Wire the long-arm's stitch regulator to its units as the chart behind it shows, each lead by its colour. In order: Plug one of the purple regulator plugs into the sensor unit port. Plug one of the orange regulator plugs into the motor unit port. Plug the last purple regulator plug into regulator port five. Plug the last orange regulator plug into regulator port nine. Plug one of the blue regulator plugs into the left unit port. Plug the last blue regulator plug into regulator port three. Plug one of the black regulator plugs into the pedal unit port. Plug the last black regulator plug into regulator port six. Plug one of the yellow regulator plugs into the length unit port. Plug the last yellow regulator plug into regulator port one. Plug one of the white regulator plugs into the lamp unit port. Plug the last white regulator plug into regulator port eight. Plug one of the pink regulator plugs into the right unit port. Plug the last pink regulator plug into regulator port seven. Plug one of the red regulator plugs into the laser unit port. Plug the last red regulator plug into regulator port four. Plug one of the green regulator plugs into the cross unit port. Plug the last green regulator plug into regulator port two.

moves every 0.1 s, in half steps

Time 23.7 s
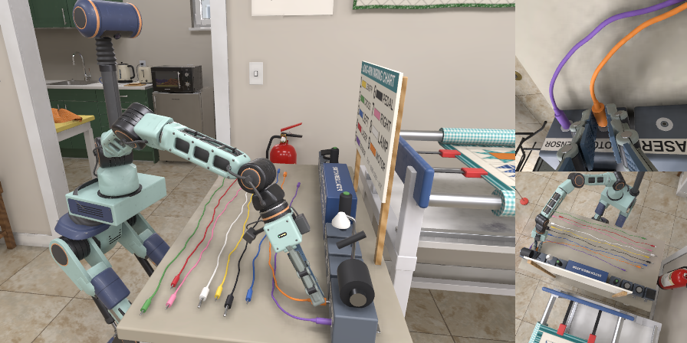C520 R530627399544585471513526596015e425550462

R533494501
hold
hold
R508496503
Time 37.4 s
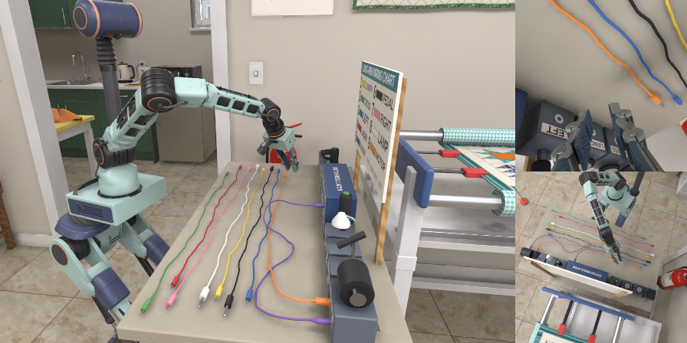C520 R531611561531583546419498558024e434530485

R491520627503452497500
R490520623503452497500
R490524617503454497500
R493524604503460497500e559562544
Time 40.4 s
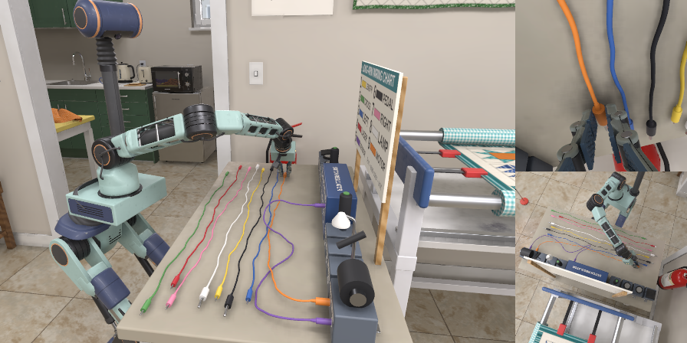C520 R529630597510581558401501517014e457554500

R492430448498524501500
R488438410500540500500e429420443
R485450386501546502500
R486464380501546502500
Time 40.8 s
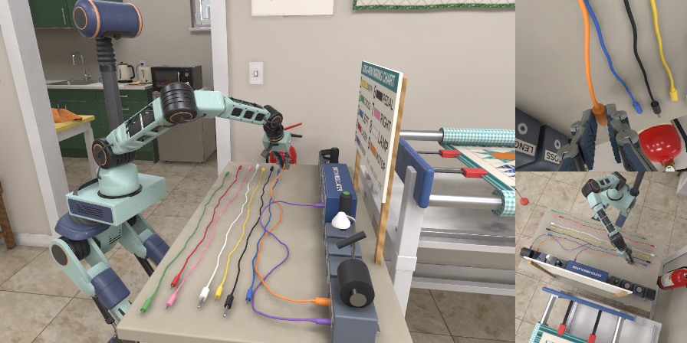C520 R527617580525581554409501541015e443538489

R487472379501548502500
R487474376498550501500
R490476373498552501500
R492478375498552501500
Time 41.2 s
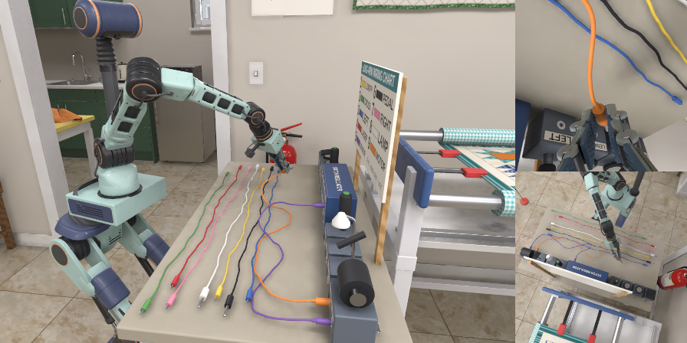C520 R524611553543581541431500572015e423521485

R495478372500554500500
R497478375500554500500
R500476372498556501500
R502476371498556501500
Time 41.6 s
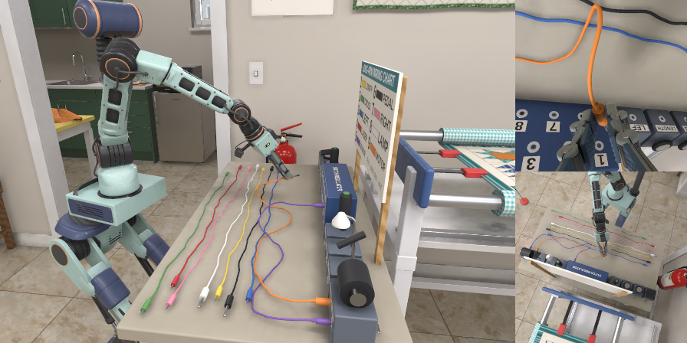C520 R524606525555581521465500594015e409510492

R508478372500556500500e479472542
R515482373500554500500
R521490384498548501500
R525498401497540500500
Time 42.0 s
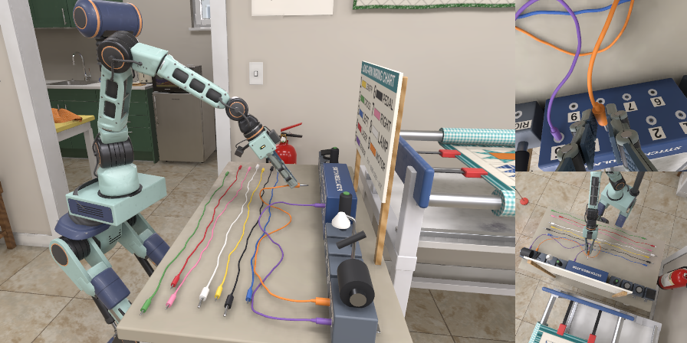C520 R526603501559581501500499600015e407506499

R528508431497524500500
R525514462
R515514484
R505506496
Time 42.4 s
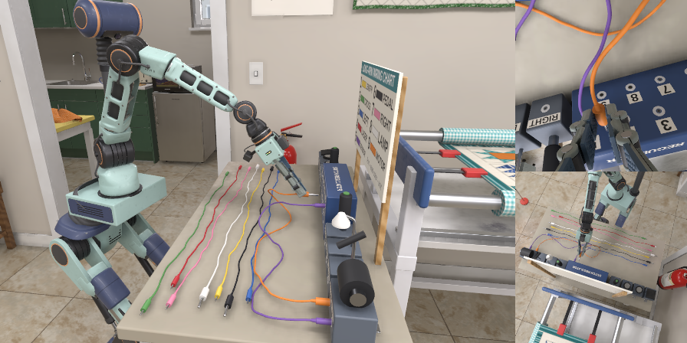C520 R531605488558581491515500599015e412508499

hold
R500500500500500500500
R501502502
R508510501
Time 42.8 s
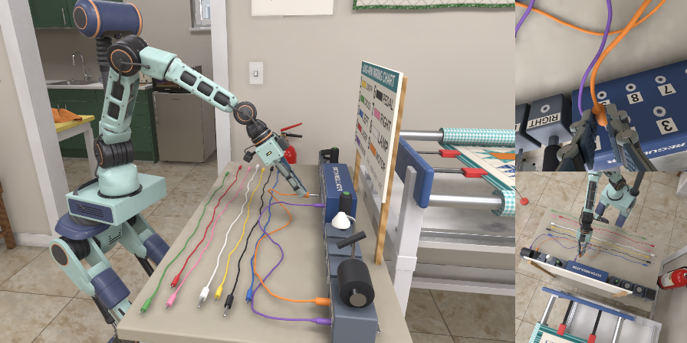C520 R532605488558581491515500599015e412508499

R514520498
R513540497
R506554498
R503566500
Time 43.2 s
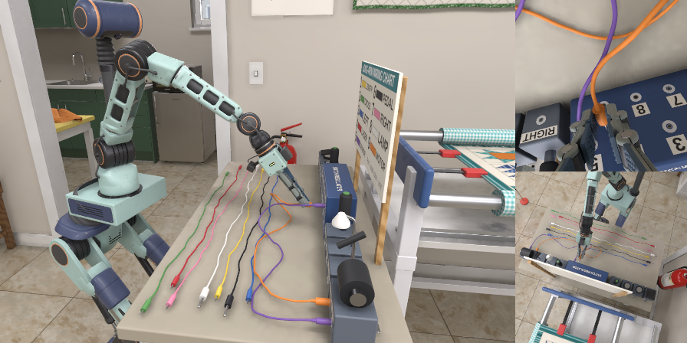C520 R534614487558581491515500599015e417511498

R501566502
R500554500
R502536499
R506518498
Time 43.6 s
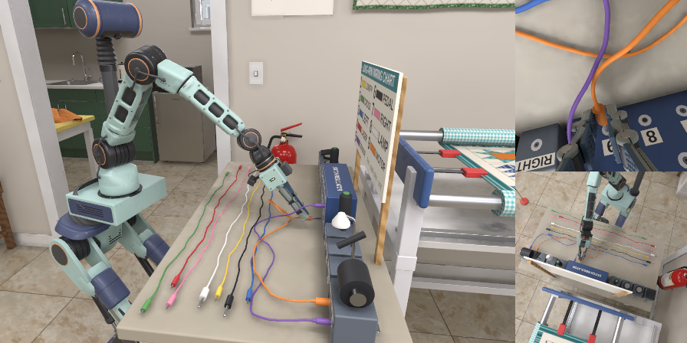C520 R534625488558581491515500599015e424514499

R511506498
R511502498
R513500499
hold
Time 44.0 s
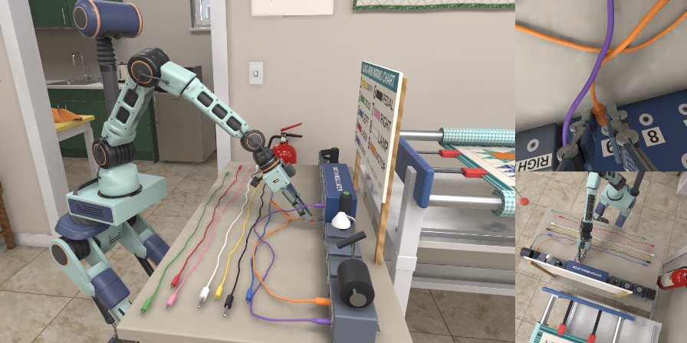C520 R537625487557581491515500599015e426516498

R504498499
hold
hold
hold
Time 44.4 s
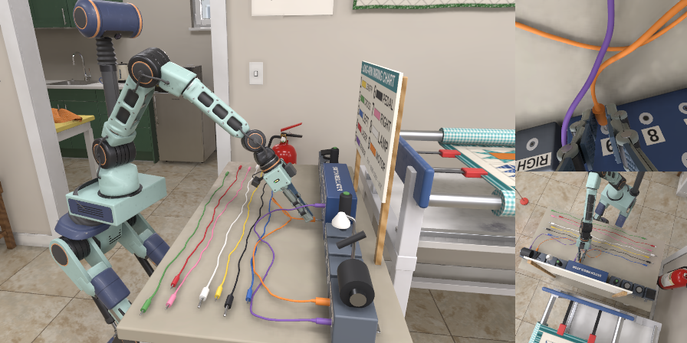C520 R537625487558581491515500599015e426516498

hold
R511500498
R523498496
R527498498500500497500
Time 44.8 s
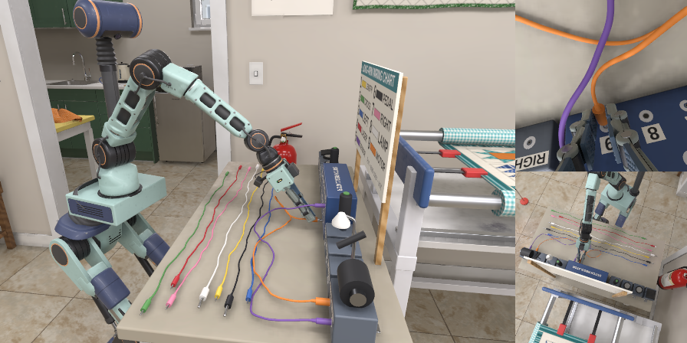C520 R539625487557582491515500599015e427517497

R531496497
R536494495
R540494494500500494500
R539494496
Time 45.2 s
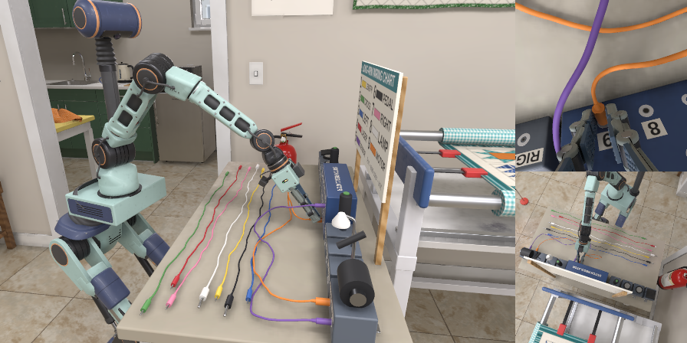C520 R543625486556582491515500599015e430520496

hold
hold
hold
hold
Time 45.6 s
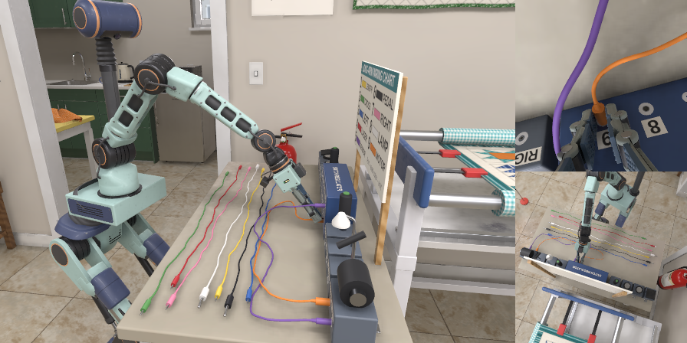C520 R544625486557582491515500599014e430520496

hold
hold
R507496499
R498498501499500496500
R496498501
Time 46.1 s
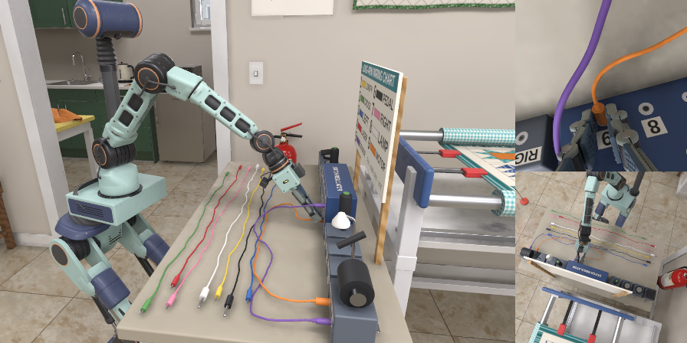C520 R544625486558581491515500599015e430520497

R496498501500500500500
hold
hold
R500500500500500500500
hold
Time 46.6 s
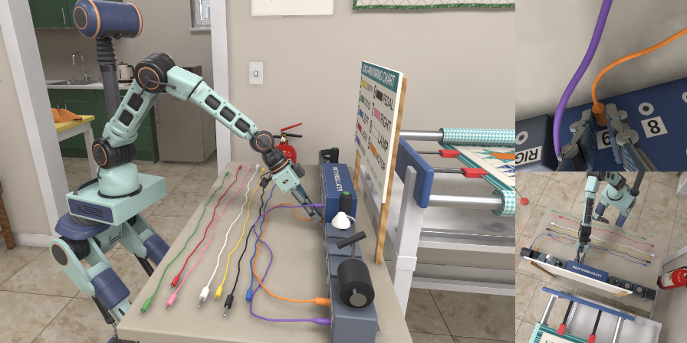C520 R544625486558581491515500599014e430519497

hold
hold
R498500501500500500510
hold
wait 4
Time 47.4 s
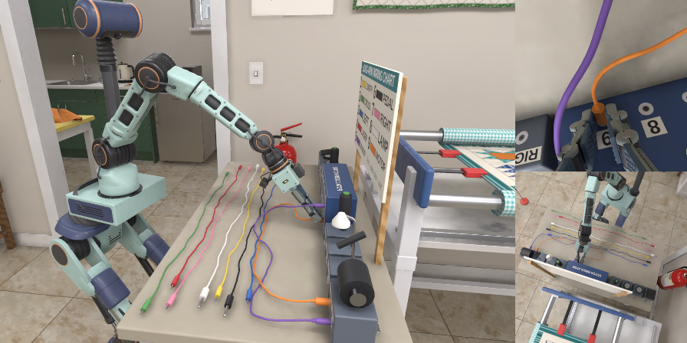C520 R544625486558581491515500599014e430519497

hold
R500498497
hold
hold
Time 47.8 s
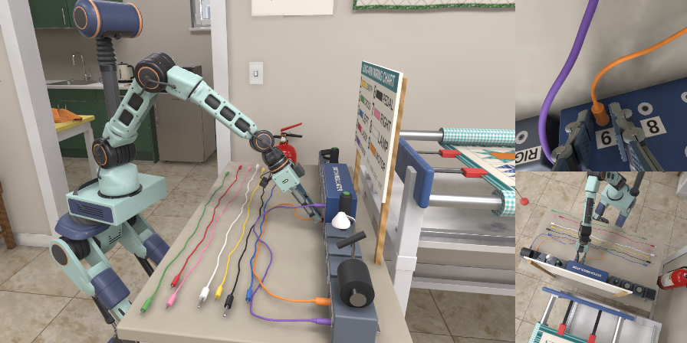C520 R544625486558581491515500599025e430519497

hold
R484476503
R467446505
R453416509500498500500
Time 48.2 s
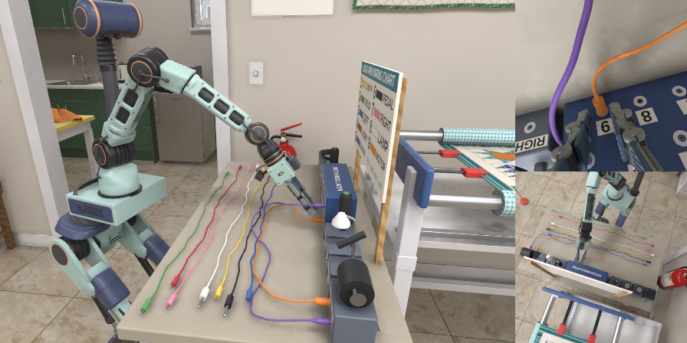C520 R539618487558581491515500599025e425516498

R446404520501494502500
R452424558500480503500
R465458597498464504496
R477486620498454504500
